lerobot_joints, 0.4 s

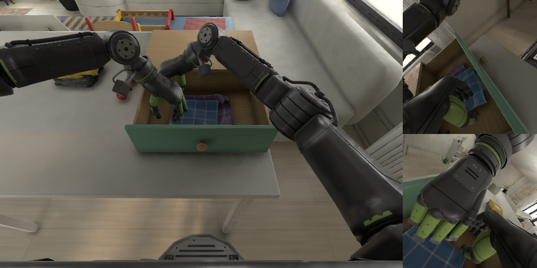R joints 74 -1 -60 43 95 -69 -59, 574 108 943, 0 18 -98, -2 98 18, 34, tips 15 22 124, 21 71 126, 4 71 125, -13 72 122, -28 74 109. L joints 95 38 -100 93 111 -61 -40, 474 104 945, 0 17 -99, -2 98 17, 34, tips 15 -22 125, 21 -71 125, 4 -72 125, -13 -72 122, -28 -74 109. Torso joints 416. Base. Head 0 54. Camera 98 2 1375, 59 0 -81, 0 -100 0
{"right_j1.pos": 73.5, "right_j2.pos": -1.3, "right_j3.pos": -59.9, "right_j4.pos": 42.9, "right_j5.pos": 95.5, "right_j6.pos": -69.5, "right_j7.pos": -58.6, "right_grip.pos": 36, "right_thumb_x.pos": 15.4, "right_thumb_y.pos": 22.3, "right_thumb_z.pos": 124.0, "right_index_x.pos": 21.2, "right_index_y.pos": 71.4, "right_index_z.pos": 125.6, "right_middle_x.pos": 3.8, "right_middle_y.pos": 71.5, "right_middle_z.pos": 125.2, "right_ring_x.pos": -12.5, "right_ring_y.pos": 71.8, "right_ring_z.pos": 121.6, "right_little_x.pos": -27.6, "right_little_y.pos": 74.0, "right_little_z.pos": 109.3, "left_j1.pos": 95.2, "left_j2.pos": 38.0, "left_j3.pos": -100.4, "left_j4.pos": 93.5, "left_j5.pos": 110.6, "left_j6.pos": -60.8, "left_j7.pos": -39.6, "left_grip.pos": 36, "left_thumb_x.pos": 15.1, "left_thumb_y.pos": -22.2, "left_thumb_z.pos": 124.5, "left_index_x.pos": 20.9, "left_index_y.pos": -71.5, "left_index_z.pos": 125.5, "left_middle_x.pos": 4.1, "left_middle_y.pos": -71.8, "left_middle_z.pos": 125.3, "left_ring_x.pos": -12.6, "left_ring_y.pos": -72.2, "left_ring_z.pos": 121.5, "left_little_x.pos": -27.9, "left_little_y.pos": -73.7, "left_little_z.pos": 108.8, "t1.pos": 415.6, "forward.pos": 0.0, "left.pos": 0.0, "turn_left.pos": 0.0, "pan.pos": 0.0, "tilt.pos": 54.0}

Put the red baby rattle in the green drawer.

{"right_j1.pos": 76.5, "right_j2.pos": -1.4, "right_j3.pos": -63.4, "right_j4.pos": 42.2, "right_j5.pos": 97.7, "right_j6.pos": -70.1, "right_j7.pos": -57.0, "right_grip.pos": 36, "right_thumb_x.pos": 15.4, "right_thumb_y.pos": 22.4, "right_thumb_z.pos": 124.0, "right_index_x.pos": 21.1, "right_index_y.pos": 72.0, "right_index_z.pos": 125.6, "right_middle_x.pos": 3.7, "right_middle_y.pos": 71.5, "right_middle_z.pos": 125.2, "right_ring_x.pos": -12.3, "right_ring_y.pos": 72.4, "right_ring_z.pos": 122.0, "right_little_x.pos": -27.6, "right_little_y.pos": 74.0, "right_little_z.pos": 109.2, "left_j1.pos": 95.4, "left_j2.pos": 39.0, "left_j3.pos": -99.0, "left_j4.pos": 93.6, "left_j5.pos": 112.3, "left_j6.pos": -61.1, "left_j7.pos": -40.7, "left_grip.pos": 36, "left_thumb_x.pos": 15.4, "left_thumb_y.pos": -21.9, "left_thumb_z.pos": 124.3, "left_index_x.pos": 21.3, "left_index_y.pos": -71.5, "left_index_z.pos": 125.6, "left_middle_x.pos": 3.8, "left_middle_y.pos": -72.7, "left_middle_z.pos": 125.0, "left_ring_x.pos": -12.6, "left_ring_y.pos": -72.2, "left_ring_z.pos": 121.5, "left_little_x.pos": -27.8, "left_little_y.pos": -73.8, "left_little_z.pos": 108.8, "t1.pos": 417.3, "forward.pos": 0.0, "left.pos": 0.0, "turn_left.pos": 0.0, "pan.pos": 0.0, "tilt.pos": 53.9}
